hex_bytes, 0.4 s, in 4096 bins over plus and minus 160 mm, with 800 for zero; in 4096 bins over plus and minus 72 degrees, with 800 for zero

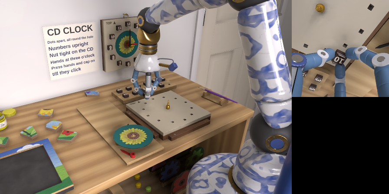R 13 397 796, -1 100 0, -82 0 -58, 21, tips 0 -18 145, 16 9 146, -16 9 146. Base. Camera 489, 1 46 89, 100 -3 0

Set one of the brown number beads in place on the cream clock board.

83E8668C18018027FAF4D8008008008008008008107FC7F9800800800
